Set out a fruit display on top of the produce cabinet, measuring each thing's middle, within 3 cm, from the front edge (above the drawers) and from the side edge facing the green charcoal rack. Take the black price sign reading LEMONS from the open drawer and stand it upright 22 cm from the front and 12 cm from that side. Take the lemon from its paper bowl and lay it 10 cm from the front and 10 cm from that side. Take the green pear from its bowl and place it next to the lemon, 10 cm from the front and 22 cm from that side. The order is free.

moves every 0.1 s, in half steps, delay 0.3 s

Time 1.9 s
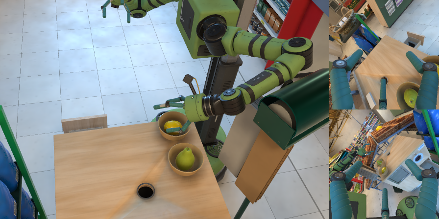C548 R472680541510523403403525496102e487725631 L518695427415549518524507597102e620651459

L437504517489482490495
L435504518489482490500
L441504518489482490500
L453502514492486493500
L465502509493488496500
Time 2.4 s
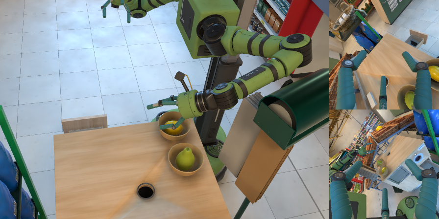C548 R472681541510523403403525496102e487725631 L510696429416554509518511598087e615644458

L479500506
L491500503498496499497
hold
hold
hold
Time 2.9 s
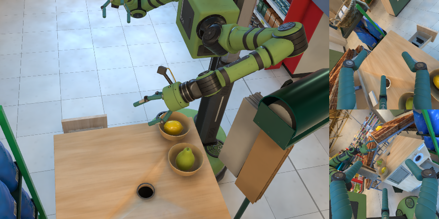C548 R472681541510523403403525496102e487725631 L502697431419558499510515598087e608637457

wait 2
R500496500 L500498500
R500490500e499492496 L500492500e498490499
R500480500e499482496 L500482500e498478499
R500468500e501470496 L500468500e498466499
R500458500e501458498 L500456500e498454499
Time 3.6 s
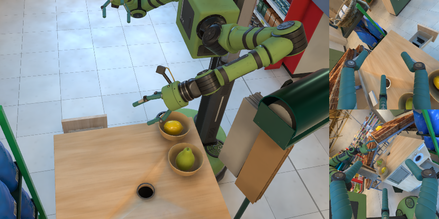C548 R472680541510523403403525496102e487724631 L502696432419558499509515598084e608636458

R500446500e498446499 L500446500e499446502
R500434500e494438498 L500434500e501440504
R500434500e494436498 L500434500e501440504
R500434500e494436498 L500434500e501440503
R502440501e498440499 L500438500e500442500
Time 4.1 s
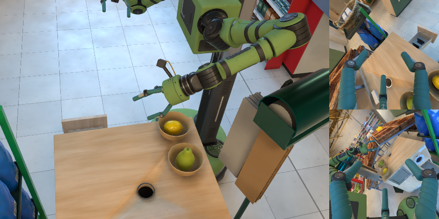C548 R472671541510523403403525496102e486716630 L502688432419558499509515598084e608627458

R500440500e498440499 L500440500e500442500
R500444500e502444501 L500444500e500444500
R500444500e500444500 L500444500e500444500
R500446500e502446501 L500446500e498444499
R500444500e500444500 L500444500e500444500
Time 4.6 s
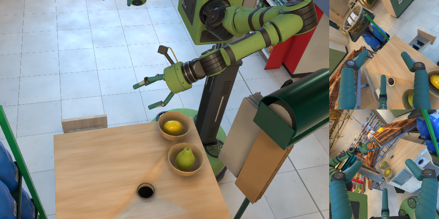C548 R472659541510523403403525496102e486704630 L502675432419558499509515598084e608616458

R500444500e500444500 L500444500e500444500
R500446500e500444500 L500446500e501446498
R500444500e500444500 L500444500e500444500
R500442500e500442500 L500442500e500444500
R500442500e498442499 L500442500e500442500
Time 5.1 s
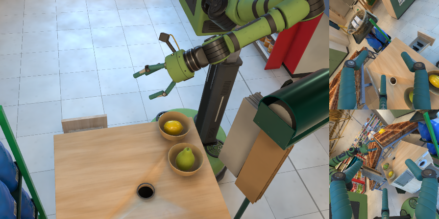C548 R472648541510523403403525496102e486693630 L502664432419558499509515598084e608604458

R500444500e500444500 L500444500e500444500
R500446500e500446500 L500446500e500446500
R500446500e500446500 L500446500e500446500
R500448500e502446501 L500448500e501446498
R500444500e500444500 L500444500e501444498
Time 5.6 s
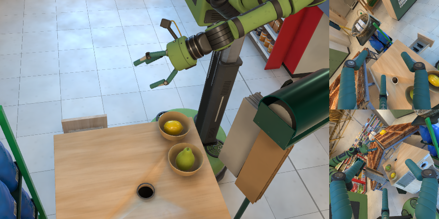C548 R472637541510523403403525496102e486682630 L502653432419558499509515598084e608593458

R500444500e500444500 L500444500e501444498
R500444500e500444500 L500444500e501444498
R500446500e502446501 L500446500e499444497
R500452500e506448502 L500452500e499446496
R500460500e508456503 L500460500e498454493
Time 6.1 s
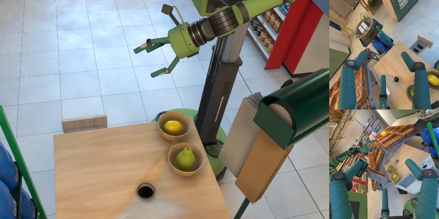C548 R472626541510523403403525496102e486671630 L502642432419558499509515598084e608582458

R500472500e506468502 L500472500e499466496
R500484500 Le499482497
hold
hold
hold
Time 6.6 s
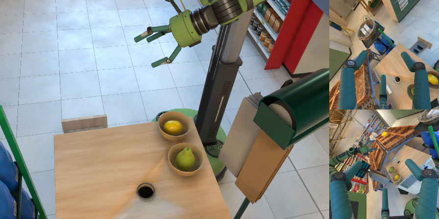C548 R472618541510523403403525496102e487663631 L502634432419558499510515598084e608574458

L497518503499494502500
L492540506498486506497
L485574512498476512500
L478598514497468516497
L471618518499462516500
L463628521501460515497
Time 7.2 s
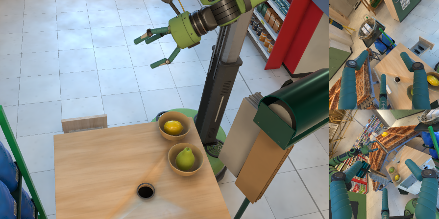C548 R472618541510523403403525496102e487663631 L501639432417556494503516599081e607575456

L453630526504462506500
L440628533509466497500
L427620537518472485500e400638428
L415610539525476477496
L408590541530484468500
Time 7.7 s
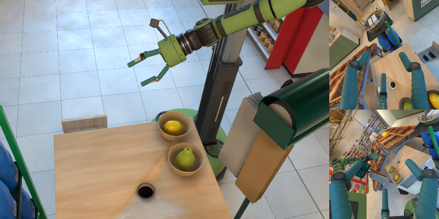C548 R472618541510523403403525496102e487662631 L493663437417550474478514597076e594592440

L408574543533492465500
L404564546537498464500
L401562549539504467496
L392568550541506472500
L389574549540506482500
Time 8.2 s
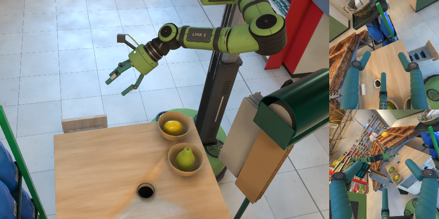C548 R472618541510523403403525496102e487662631 L475682444432569476468501595072e577624432

L386584544537504496500
L391592537535502510496
L397598529530500525500
L404600521526496536500
L415600514521494545500
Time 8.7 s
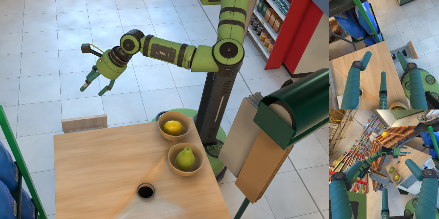C548 R472618541510523403403525496102e487662631 L453697452440580499470479593064e556647439

L423596510518492548496
L430596514516486547500
L433594524515478543500
L442590540515470530500
L454582554515462518496
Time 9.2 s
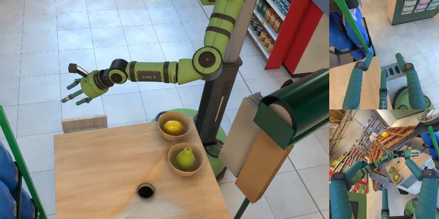C548 R472618541510523403403525496102e487662631 L435716456420560508476457587060e547661451

L475566563515456501500
L494556563515454488500
L510542558512454477500
L517532550511454472496
L521520549511456468500
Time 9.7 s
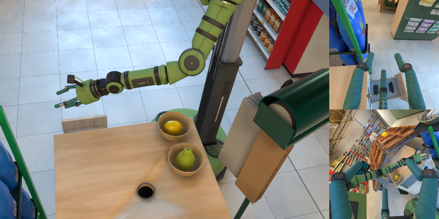C548 R472618541510523403403525496102e487662631 L425730467414551494463445575056e541679478

L522514547509458467500
L523506546507460466500
L522500541506464468500
L520496534505468472500
L518496527504474476500
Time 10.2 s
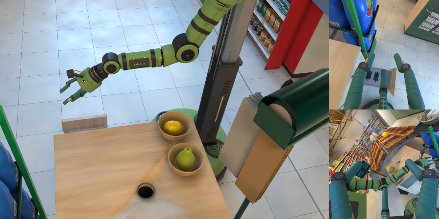C548 R472618541510523403403525496102e487663631 L429736479431568478433450556052e536684503

L514498522504482482500
L509498516503486486500
hold
hold
hold
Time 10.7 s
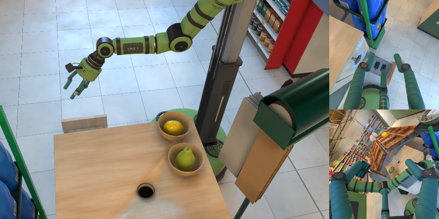C548 R472618541510523403403525496102e487663631 L432735485446579470418460542052e531681512

L500498500
hold
hold
R500502500 L500502500
R500506500 L500506500e503506492
R500514500e500514500 L502514501e503514492
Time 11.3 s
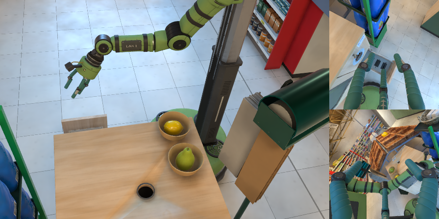C548 R472618541510523403403525496102e487663631 L432735485449580469417462540052e530680513

R500522500e500522500 L501522498e502524494
R500532500e500532500 L500532500e501532498
R500540500e498540499 L500540500e500540500
R500548500e500548500 L500550500e500548500
R500556500e502556501 L500556500e500554500
R500564500e504562501 L500566500e499556497
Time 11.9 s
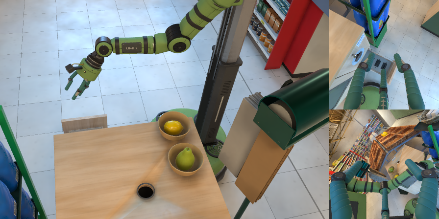C548 R472622541510523403403525496102e487667631 L432739485449580469417462540052e530685512

R500570500e508564503 L500570500e499556497
R500564500e506562502 L500564500e499556497
R500558500e502558501 L500558500e500556500
R500554500e498554499 L500554500e500556500
R500554500e498554499 L500554500e500556500
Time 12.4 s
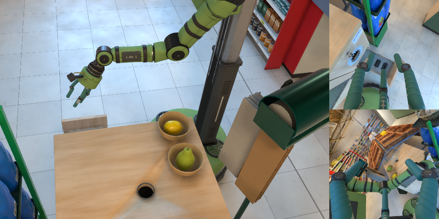C548 R472634541510523403403525496102e488679631 L432751485449580469417462540052e530696512

R500556500e500556500 L500556500e500556500
R500558500e500556500 L500558500e500556500
R500558500e500556500 L500556500e500556500
R500554500e498554499 L500554500e500556500
R500556500e500556500 L500556500e500556500
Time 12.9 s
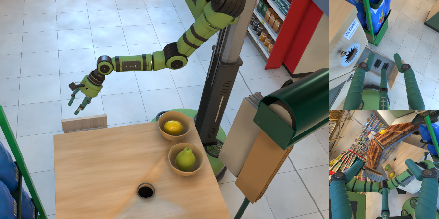C548 R472645541510523403403525496102e488690631 L432762485449580469417462540052e530707512

R500556500e498556499 L500556500e500556500
R500556500e498556499 L500556500e500558500
R500558500e500558500 L500556500e500558500
R500556500e498556499 L500556500e500558500
R500556500e498556499 L500556500e500558500
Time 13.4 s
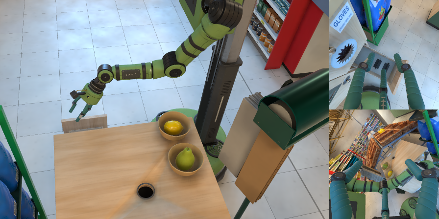C548 R472656541510523403403525496102e488701631 L432773485449580469417462540052e530718512

R500558500e500558500 L500558500e500558500
R500558500e500558500 L500558500e500558500
R500560500e502558501 L500560500e500556500
R500558500e500556500 L500558500e500556500
R500556500e500556500 L500556500e500556500
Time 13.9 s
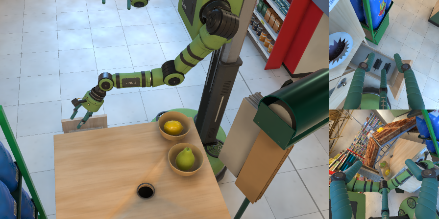C548 R472667541510523403403525496102e488713631 L432784485449580469417462540052e530729512

R500554500e498554499 L500554500e500556500
R500556500e500556500 L500556500e500556500
R500556500e498556499 L500556500e500556500
R500558500e500556500 L500558500e500556500
R500554500e498554499 L500554500e500556500
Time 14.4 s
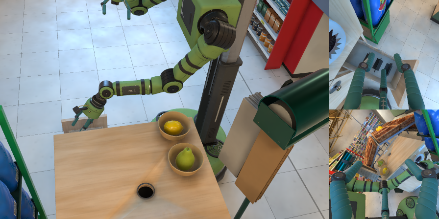C548 R472679541510523403403525496102e488724631 L432796485449580469417462540052e530741512

R500554500e498554499 L500554500e500556500
R500554500e498554499 L500554500e500556500
R500558500e500556500 L500558500e500556500
R500556500e498556499 L500556500e500556500
R500556500e498556499 L500556500e500556500
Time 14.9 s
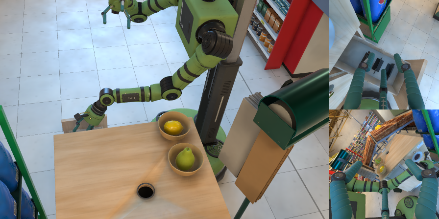C548 R472690541510523403403525496102e488735631 L432807485449580469417462540052e530752512

R500556500e500556500 L500556500e500556500
R500556500e500556500 L500556500e500556500
R500556500e498556499 L500556500e500556500
R500556500e498556499 L500556500e500558500
R500554500e496554499 L500552500e499558502
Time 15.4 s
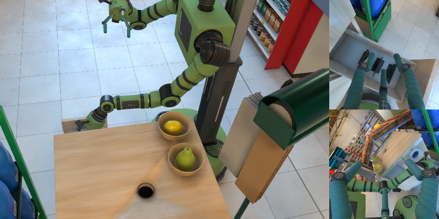C548 R472701541510523403403525496102e488746631 L432818485449580469417462540052e530763512

R500548500e492552497 L500548500e501558503
R500540500e492544497 L500540500e501552503
R500530500e494534498 L500532500e502540501
R500522500e496524499 L500522500e500526500
hold
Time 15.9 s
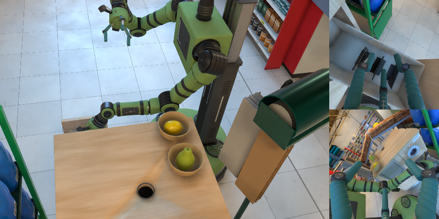C548 R472712541510523403403525496102e487757631 L432828485449580469417462540052e530774512

L500508500
hold
hold
hold
L507506485
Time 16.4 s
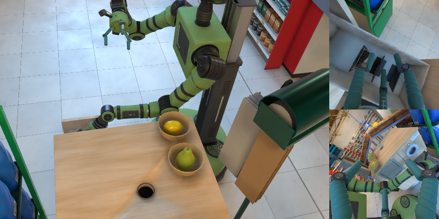C548 R472715541510523403403525496102e487759631 L432832485449580469417462540052e530778512

L513512468
L523522444
L528530429500500500497
L530536422
L530542424500502500500
